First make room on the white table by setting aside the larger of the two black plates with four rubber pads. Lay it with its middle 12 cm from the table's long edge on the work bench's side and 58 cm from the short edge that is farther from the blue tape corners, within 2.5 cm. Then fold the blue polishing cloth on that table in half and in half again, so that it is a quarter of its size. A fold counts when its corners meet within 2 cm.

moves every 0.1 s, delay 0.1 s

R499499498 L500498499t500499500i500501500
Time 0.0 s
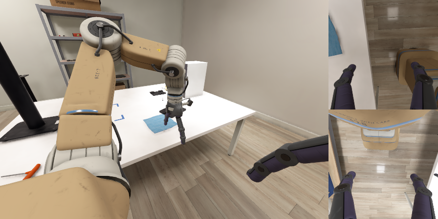C528 R538537258500600500454500589126t500426646i500574647e550494206 L510584358500600500546500411126t500575646i500426647e458498340

L499498509503497498500t500495500i500505500
L498498524508492494500
R500499499 L497498533511489491500t500495500i500505500
L497499536512488490500t500496500i500504500
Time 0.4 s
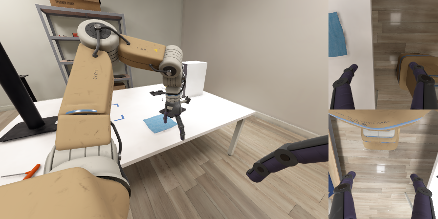C528 R538537258500600500454500589126t500426646i500574647e550494206 L509584365505600507552503415123t500570646i500431647e456499341

L498499536513488491500t500496500i500505500
L499498535513489491500i500504500
L498498535513489491500t500497500i500504500
L498498534512488491500i500504500
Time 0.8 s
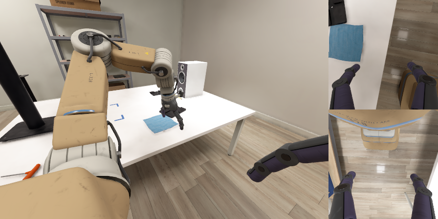C528 R538537258500600500454500589126t500426646i500574647e550494206 L509584381516595525566509426113t500565646i500436647e449504343

L498498534513488490500t500497500i500504500
L498499534513488490500t500497500i500504500
L498499533513488491500t500497500i500504500
L499499534513488491500t500497500i500504500
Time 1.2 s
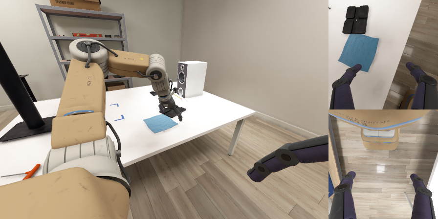C528 R538537258500600500454500589126t500426646i500574647e551494206 L509584396522587544580510440104t500562646i500441647e444509345

L499499534513488491500t500502500i500504500
L499499534513488490500i500504500
L498499535513488490500i500504500
L498499535512489491500i500504500
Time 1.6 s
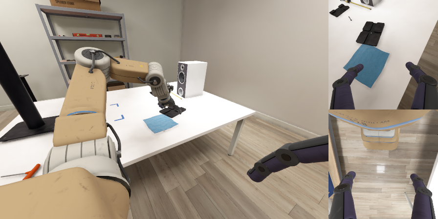C528 R538537258500600500454500589126t500426646i500574647e550494206 L509584411524574562590508457101t500562646i500445647e444514348

L499499536513489490500i500505500
L499498536513489490500i500505500
L499498527510491493500i500505500
L499498512i500505500
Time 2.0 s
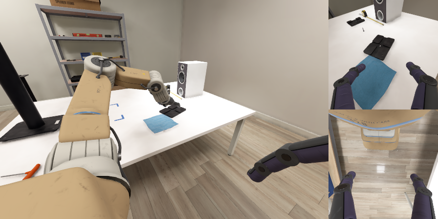C528 R538537258500600500454500589126t500426646i500574647e550494206 L508584428521559578597501474096t500563646i500451647e447520352

Li500505500
Li500505500
Li500505500
Li500505500
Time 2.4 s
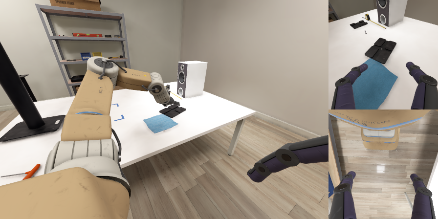C528 R538537258500600500454500589126t500426646i500574647e550494206 L508584429520557579597500475091t500563646i500456647e447521352

Li500505500
L500497497i500505500
L500496497i500505500
Li500505500
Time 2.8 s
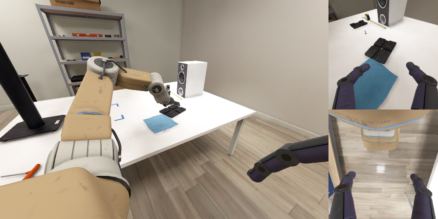C528 R538537258500600500454500589126t500426646i500574647e550494206 L508584429520557579597501475086t500563646i500461647e447521352

Li500505500
Li500505500
Li500505500
Li500505500
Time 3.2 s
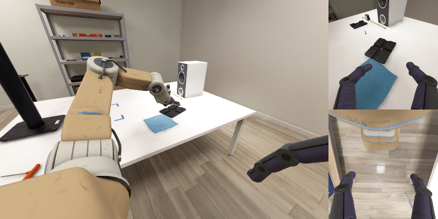C528 R538537258500600500454500589126t500426646i500574647e550494206 L508584429520557579597501475080t500563646i500467647e447520352

Li500505500
Li500505500
Li500505500
R499501498 Li500505500e499505501
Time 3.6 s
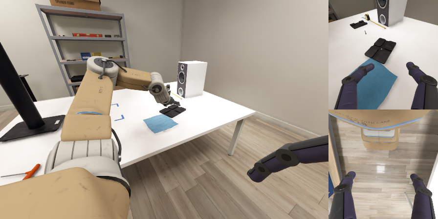C528 R538537258500600500454500589126t500426646i500574647e550494206 L508584429520557579597501475074t500563646i500472647e447520352

R500503498 L499497499i500505500
R501507499e503510503 L499497499i500505500e500507500
R502511499500500501500e504515504 Li500505500e500507499
R502516500499500502500e506519504 Li500505500e500509499
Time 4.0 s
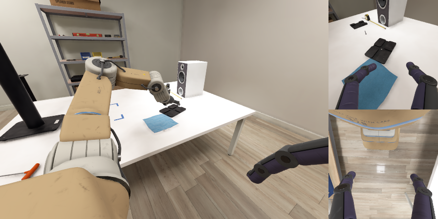C528 R538537258499600500454500589126t500426646i500574647e550493206 L508582429521557579597501475069t500563646i500477647e446520352

R503517500e506520505 Li500505500e500509498
R503521501499500502500e508523506 Li500505500e500511498
R504523501499500502500e509525506 L499496499i500505500e501512498
R505525501499500502500e509527506 Li500505500e501512497
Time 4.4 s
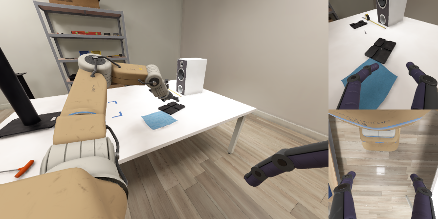C528 R537539257496600498454500589126t500426646i500574647e551494206 L506575427521558579597500474064t500563646i500483647e443517350

R505526501499500503500e510528506 Li500506500e502512497
R505527501499500503500e511529507 Li500506500e502513497
R505528501499500503500e511530507 Lt500483500i500509496e502513497
R505528501499500503500e510530507 Lt500487500i500503500e503513497
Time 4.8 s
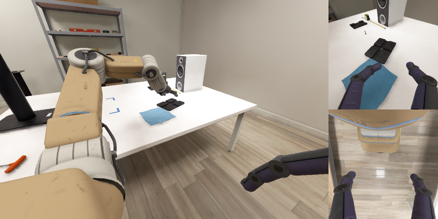C528 R536542257492600496454499589126t500426646i500574647e552497207 L502564426521557579597501474054t500561647i500490646e439513346

R505526501498500503500e510529507 Lt500488499e503513497
R505524501e510528506 L499498498t500493500i500498502e504512497
R504523501499500502500e509527506 Lt500494500e504512497
R503520501499500502500e508523505 L499499499t500494500e504511498
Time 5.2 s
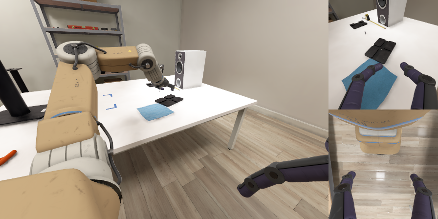C528 R535543256488599494454500589126t500426646i500574647e553499208 L499555424521558579597501474039t500546646i500491647e436509343

R503517500499500502500e507520505 Lt500495500e504508498
R503514500e506517504 Lt500495500e504507499
R502511500500500501500e505513504 L500499499t500495500
R501507499500500501500e504510503 Lt500495500
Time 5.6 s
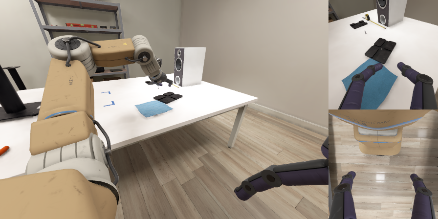C528 R535544256486599493454500589126t500426646i500574647e553500208 L497549423521557579597500475032t500540646i500491647e435507341

Re503506502 Lt500495500
Lt500495500
Lt500495500
Lt500495500
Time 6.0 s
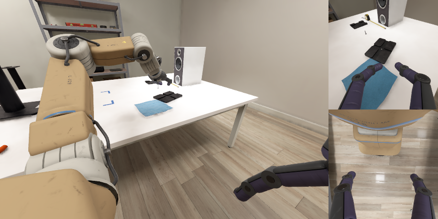C528 R534544256485599493454500589126t500426646i500574647e553500208 L497548423521557579597500475027t500535646i500491647e435506341

Lt500495500
Lt500494500
Lt500494500
Lt500494500
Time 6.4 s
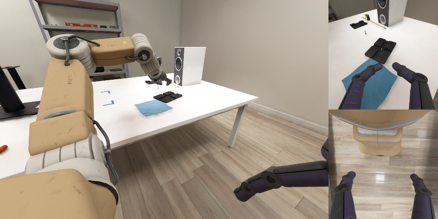C528 R534544256485599493454500589126t500426646i500574647e554500208 L497549423520557579597500475020t500528646i500491647e435506341

Lt500494500
Lt500494500
Lt500494500
Lt500494500
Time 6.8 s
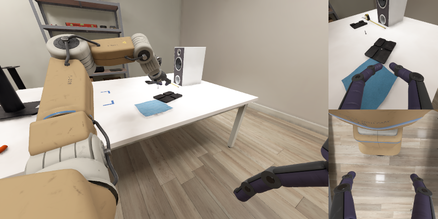C528 R534544256485599493454500589126t500426646i500574647e554500208 L497549423520557579597500475014t500521646i500491647e435506341

Lt500494500
Lt500494500
L499499500t500494500
L502509509502500499500t500496499i500505498
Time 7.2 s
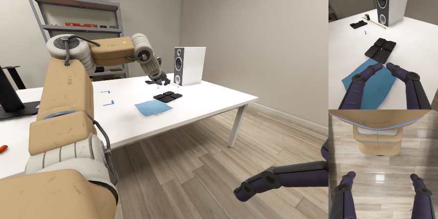C528 R534544256485599493454500589126t500426646i500574647e554500208 L497549423521557579597501475007t500514646i500491647e435506341

L505523520504500498500t500488494i500518491
L507532528505500498500t500498500i500499500
L507532529506500499500
L507531529506500499500
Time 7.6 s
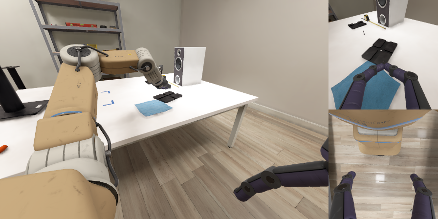C528 R534544256485599493454500589126t500426646i500574647e554500208 L500559432521553582597500475000t500509645i500495645e437512345

L507532528506500498500
L507533529506500498500
L507531528506500498500
L505521519
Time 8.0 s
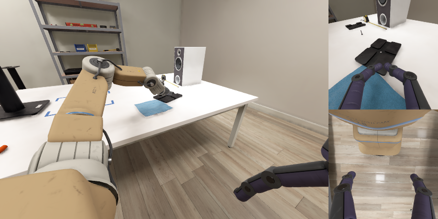C528 R534544256485599493454500589126t500426646i500574647e553500208 L503575447522546586597500476002t500510646i500491646e447522352

L502507507502501499500
hold
hold
L502508506
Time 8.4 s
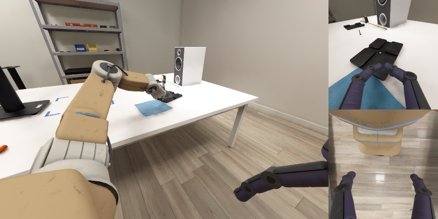C528 R534544256485599493454500589126t500426646i500574647e553500208 L504577449523544587597500475002t500510646i500491647e448524353

L503518513
L503521511
L502516505
L504509502
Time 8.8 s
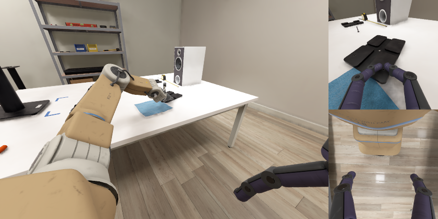C528 R534544256485599493454500589126t500426646i500574647e553500207 L505585453522544587597500475002t500510646i500491647e454527354

L508506502
L516506504500500500500
L523506506499499500500t500503501
L528506505i500501500
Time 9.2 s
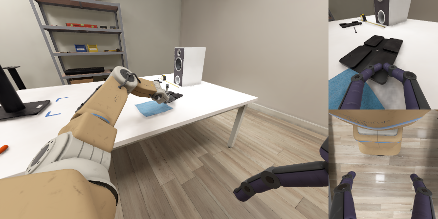C528 R535545256485599493454500589126t500426646i500574647e554501208 L512586456522542588597499476001t500508645i500490646e464530356

L532506502498498501500
L532506495498498501500t500504502
L533506488498498501500t500505502
L531506482i500501501
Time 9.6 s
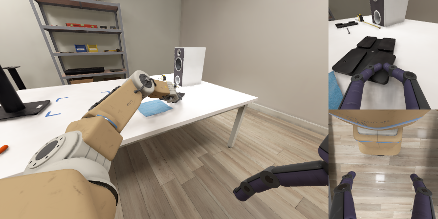C528 R535545256485599493454500589126t500426646i500574647e554501209 L523586457520543588598499478001t500508645i500490646e475532354

L530506479497499501500
L528506478497499501500t500506502
L528506477497499501500i500502500
L526506476497499501500
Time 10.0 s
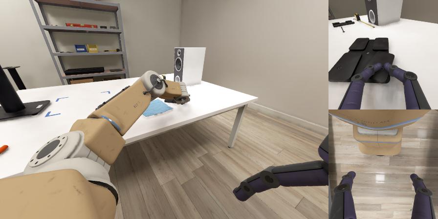C528 R535545256485599493454500589126t500426646i500574647e553501209 L535585450518543588598500481004t500510646i500489647e485532351

L526506474496498501500e520504491
L524506472495498501500i500503499e517503492
L521505470495499501500e514501493
L518506469495499501500t500502501e511502494
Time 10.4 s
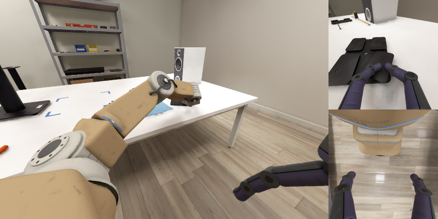C528 R535545256485599493454500589126t500426646i500574647e553501209 L545586440515546588599499484005t500511646i500490647e492532348

L518506468494499501500i500503499e512503493
L517506469494499501500t500501501e513503493
L518506468494499501500i500503499e513506494
L518506468494499502500e512512496
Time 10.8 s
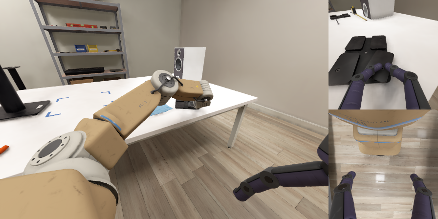C528 R534545257485599493454500589126t500426646i500574647e554501209 L553585427513550585599498486004t500511646i500490647e497531345

L518506468494499502500t500501501e511519497
L516506471495499502500t500501501e510523498
L514506473495499502500t500501501e509526498
L509506480i500504499e505523500
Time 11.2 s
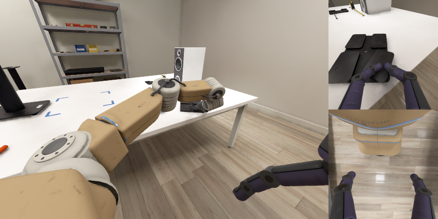C528 R534545256485599493454500589126t500426646i500574647e553500209 L559585417511554583599499488003t500510646i500490647e499536345

L503506489496500501500e503515499
hold
hold
hold
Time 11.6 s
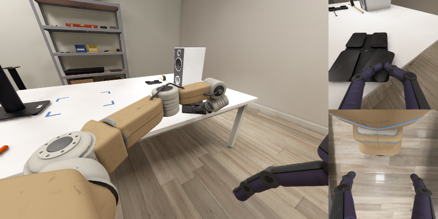C528 R535545257485599493454500589126t500426646i500574647e553501209 L561585413510556582599498489002t500510646i500491647e500541345

L499492498t500514500i500491499e503498497
L497477498499500502500t500527499i500476498e502495499
L487466500500497501500t500534498i500471500e498491502
L475466501500495500500t500518499i500479500
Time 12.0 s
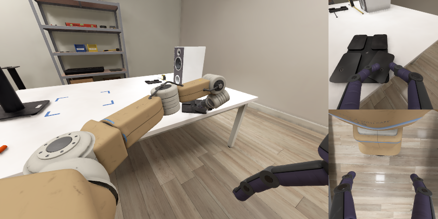C528 R534544256485599493454500589126t500426646i500574647e553500208 L559578413508557581599500490042t500533646i500474646e499539344

L474477502501495500500t500504500i500490501
L478489502501495500500
R500500499 L482494502501496500500e496491501
L484495501500496500500e499479497
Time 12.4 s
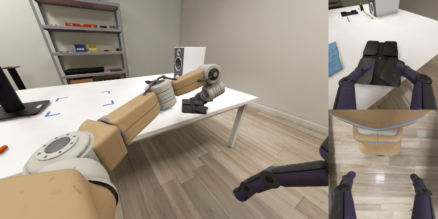C528 R534544256485599493454500589126t500426646i500574647e553500208 L550572414504556582600499496057t500537646i500464647e495535346

L480495501500495501500t500499500e499476496
L475493502500494500500e495477497
L463493505500492500500e487474498
L452490507500490500500e483473500
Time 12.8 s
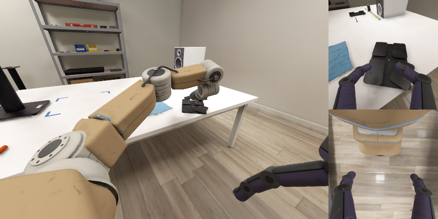C528 R534544256485599493454500589126t500426646i500574647e553500208 L541571416498556583600499503056t500537646i500464647e493527346

L446489508500488501500e482475498
L444490509500487501500e482479498
L446490508500487501500e483483498
L446489508501488501500e483486499
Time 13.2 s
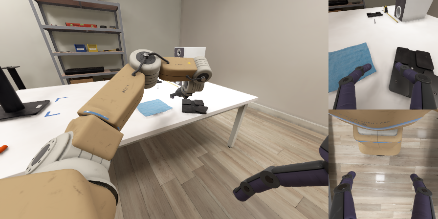C528 R534544256485599493454500589126t500426646i500574647e553500208 L516567420483556581598499521056t500537646i500464647e481514346

L446489508501488501500e483487498
L448489508500488501500e485488497
L448489508500488501500e487488496
L452490507501489500500e490488495
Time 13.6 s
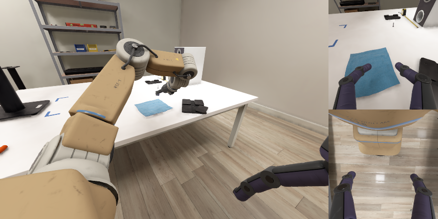C528 R534544256485599493454500589126t500426646i500574647e553500208 L494563424469555577593500538056t500536646i500464647e472508345

L473493503
L491496500
L499498499500499501500
hold
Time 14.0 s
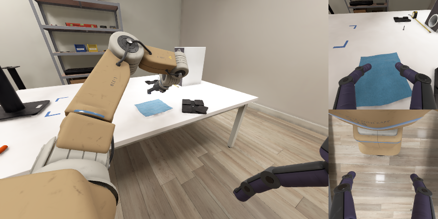C528 R534545256485599493454500589126t500426646i500574647e553500208 L487562425465555576591499542056t500536646i500464647e470505344

hold
L506515510504499502500t500495500i500505500
L513532521508498504500
L517542527509497505500t500495500i500505500
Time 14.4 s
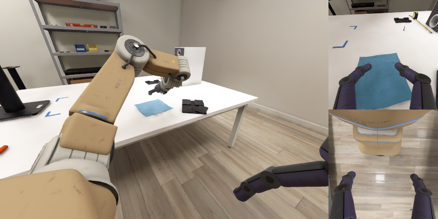C528 R534545256485599493454500589126t500426646i500574647e553500208 L489568430461550578590500544050t500533646i500467647e478511345

L516541526509497504500i500504499
L513536520508498503500t500490498i500514497
L510531515507499503500t500496499i500506499
L505523507t500501500i500499500
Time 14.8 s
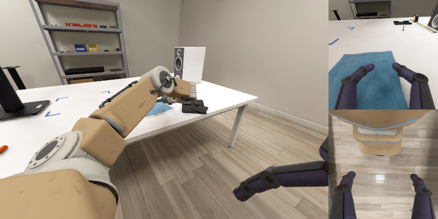C528 R534545256485599493454500589126t500426646i500574647e553500208 L494582438456540580588500548036t500527645i500475645e492527346

L501517502t500504501e505525501
L500508499t500503501i500495501
hold
hold
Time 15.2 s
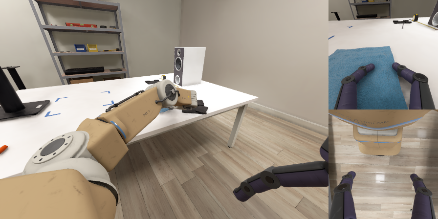C528 R534544256485599493454500589126t500426646i500574647e553500208 L495589440456538581588500548041t500529646i500472646e496537346

L499499498500500500500i500499501
Lt500495500i500505500
Lt500489500i500511500
Lt500488500i500512500
Lt500488500i500512500
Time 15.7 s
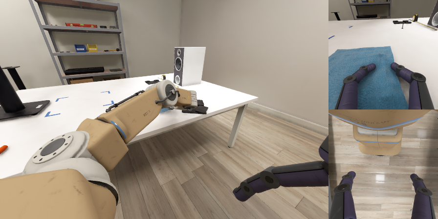C528 R534545256485599493454500589126t500426646i500574647e553500208 L495589440456538581588499548029t500523646i500477646e496537346

Lt500492500i500508500
Lt500492497i500512496
Lt500484493i500523489
Lt500479489i500530483
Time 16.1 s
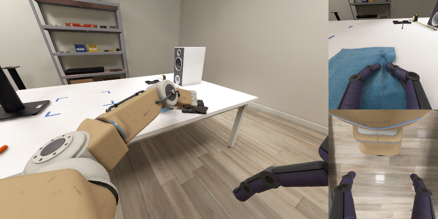C528 R534545256485599493454500589126t500426646i500574647e553500208 L495589440456538581588499548001t500510644i500492644e496537346

Lt500483492i500523487
Li500522488
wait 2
L496489497498499499500
L494480496496499498500
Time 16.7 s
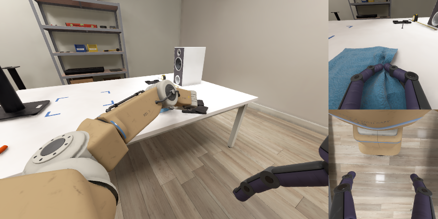C528 R534545256485599493454500589126t500426646i500574647e553500208 L495589440456538581588500548000t500509644i500493643e496537346

L492474495495498497500t500484492
L490475493495498497500
L487475491494497497500
L485476490494497497500i500523488
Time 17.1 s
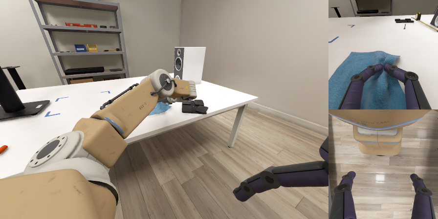C528 R534545256485599493454500589126t500426646i500574647e553500208 L493581439456545578587499550000t500509644i500493643e491528347

L490484493
L495493497499499499500
Lt500483491i500523487
hold
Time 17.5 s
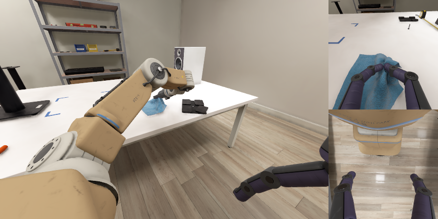C528 R534545256485599493454500589126t500426646i500574647e553500208 L489575436455550574585500552000t500509644i500493644e487522347

hold
hold
L499497498
L498497498
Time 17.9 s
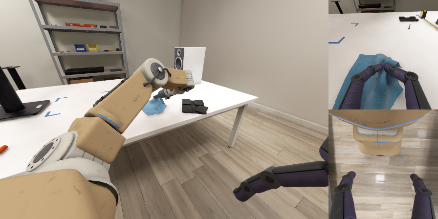C528 R534545256485599493454500589126t500426646i500574647e553500208 L489575436455550574585500552000t500509644i500493644e487522347

hold
hold
hold
hold
L491496493504498494500
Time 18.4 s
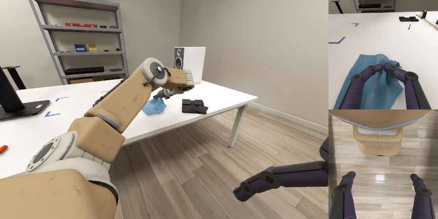C528 R534545256485599493454500589126t500426646i500574647e553500208 L489575436455550574585500552000t500509644i500493644e487522347

L483495488508497488500
L480496487510497485500
L482499488510498485500
L483503489510498485500e468495503
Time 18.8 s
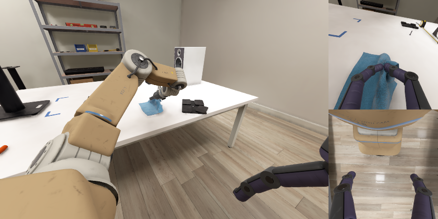C528 R534545256485599493454500589126t500426646i500574647e553500208 L482574432462549579581477554000t500509644i500493644e470516349

L484507489510498485500e472498502
L484510489510499486500e478499501
L484513489510499486500e480501501
L485515490508499487500e485503501
